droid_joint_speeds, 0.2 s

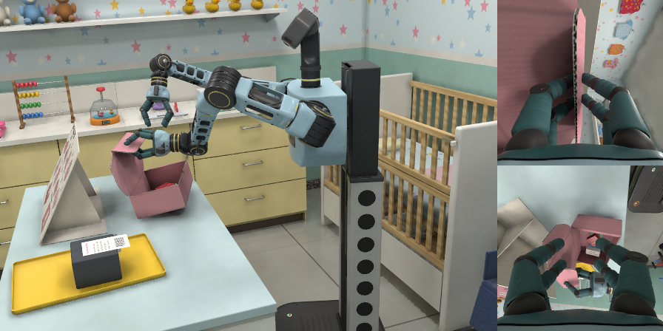R joints 91 35 -64 64 -82 97 32, 596 -185 1055, 10 42 -90, -99 3 -10, 43, tips 19 -30 131, 19 30 131, -19 30 131, -19 -30 131. L joints 121 3 -140 100 -163 76 139, 647 35 1041, 100 1 3, -3 0 100, 0, tips 18 8 130, 19 -6 129, -19 -6 129, -19 8 131. Torso joints 630. Base. Camera 246 1601 1481, 1 -95 -32, -100 1 -5

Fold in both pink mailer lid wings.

[0.00, 0.00, 0.00, 0.00, 0.00, 0.00, 0.00, 0.62, 0.000, 0.000, 0.000, 0.000, 0.000, 0.000, 0.000, 0.000, 0.000, 0.000, 0.000, 0.000, 0.35, 0.19, 0.22, 0.30, 0.59, -0.28, -0.36, 1.00, 0.000, 0.000, 0.000, 0.000, 0.000, 0.000, 0.000, 0.000, 0.000, 0.000, 0.000, 0.000, 0.000, 0.000, 0.000, 0.00]
